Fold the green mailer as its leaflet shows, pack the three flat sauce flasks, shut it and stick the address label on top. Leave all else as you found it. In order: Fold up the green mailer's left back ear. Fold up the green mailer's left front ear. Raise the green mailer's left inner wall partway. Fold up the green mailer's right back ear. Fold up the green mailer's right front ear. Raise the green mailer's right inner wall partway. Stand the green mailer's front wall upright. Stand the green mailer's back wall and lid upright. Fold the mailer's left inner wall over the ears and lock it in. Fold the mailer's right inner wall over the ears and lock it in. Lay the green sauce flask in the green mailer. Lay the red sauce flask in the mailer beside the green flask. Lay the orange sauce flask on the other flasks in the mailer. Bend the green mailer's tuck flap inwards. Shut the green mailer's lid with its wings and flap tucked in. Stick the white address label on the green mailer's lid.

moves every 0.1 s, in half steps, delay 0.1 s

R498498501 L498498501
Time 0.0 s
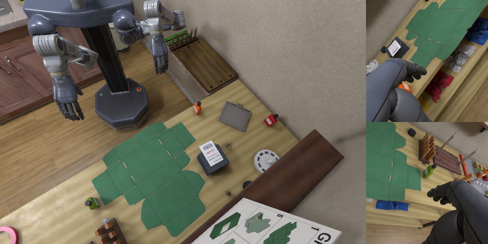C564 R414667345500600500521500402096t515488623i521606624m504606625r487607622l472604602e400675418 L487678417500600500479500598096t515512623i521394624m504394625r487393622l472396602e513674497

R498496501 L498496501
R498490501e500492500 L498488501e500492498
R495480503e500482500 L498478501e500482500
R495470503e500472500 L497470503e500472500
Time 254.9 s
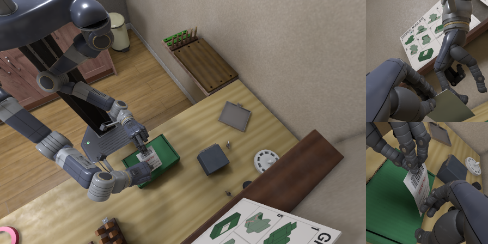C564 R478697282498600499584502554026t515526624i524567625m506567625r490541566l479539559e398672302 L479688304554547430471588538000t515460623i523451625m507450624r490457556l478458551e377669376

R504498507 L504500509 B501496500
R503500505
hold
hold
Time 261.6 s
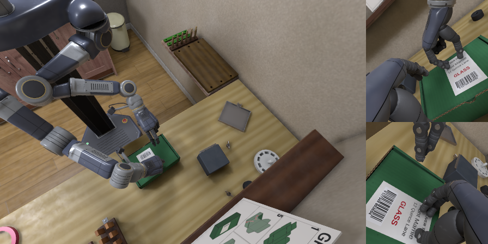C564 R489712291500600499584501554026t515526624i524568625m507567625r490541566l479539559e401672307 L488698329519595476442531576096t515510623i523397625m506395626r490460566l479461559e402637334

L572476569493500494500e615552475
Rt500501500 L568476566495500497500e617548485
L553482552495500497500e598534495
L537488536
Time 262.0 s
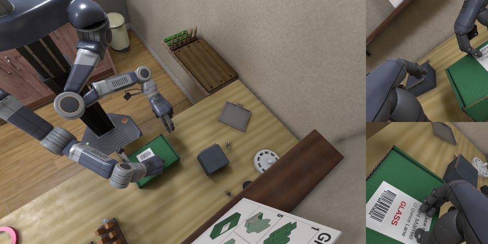C564 R489712291500600499584501554026t515526624i524567625m506567625r490541566l479539559e401672307 L503693343522593472443536574096t515512623i524395625m506394626r490460566l479461559e426646330

Rm500506503 L518492519
L504498507
hold
hold
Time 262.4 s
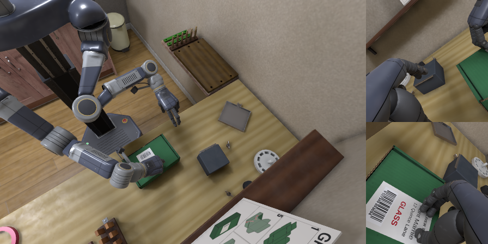C564 R489712292500600499584501554026t515526624i524567625m506567625r490541566l479539559e401672307 L506692347523593471443537574096t515512623i524395625m506394626r490460566l479461559e431648330

hold
hold
Rm500507503 L499500498
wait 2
L500498500
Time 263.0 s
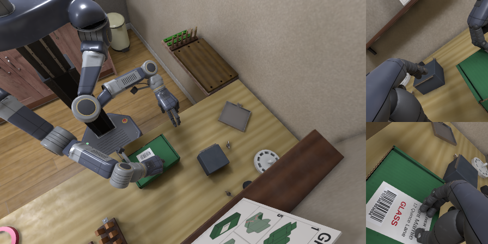C564 R489712292500600499584501554026t515527624i524568625m506567625r490541566l479539559e401672307 L506692346523593471443537574096t515512623i524395625m506394626r490460566l479461559e430648330

hold
R495510503m500508503
R486508515
R477508527i500499500
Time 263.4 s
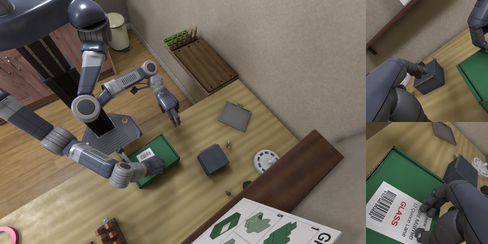C564 R488712292500600499585501553026t515527624i524568625m506568626r490541566l479539559e400673308 L507692346523593471443537574096t515512623i524395625m506394626r490460566l479461559e430648330

R471508536499500504500
R468508538m501505502
R468508538i500501500
R469508536501498504500i500501500m501502501
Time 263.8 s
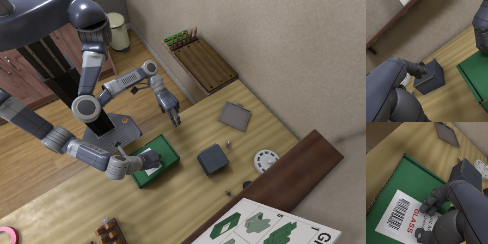C564 R483712299500600498585501553027t515527624i524567625m506571627r490541566l479539559e395680311 L506692346523593471443537574096t515512623i524395625m506394626r490460566l479461559e430648330

R469508536m501501501
R471508534m501500500
R471508536499500504500m501500500
R471506534m501500500
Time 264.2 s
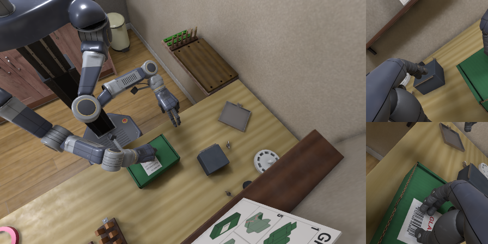C564 R478712306499600498585502553027t515527624i524568625m506570626r490541566l479539559e390685315 L507692346523593471443537574096t515512623i524395625m506394626r490460566l479461559e430648330

R478506521505500497500m500500501
R491506504511500488500m500500501
R506506485m500500501
R517506473m500499500
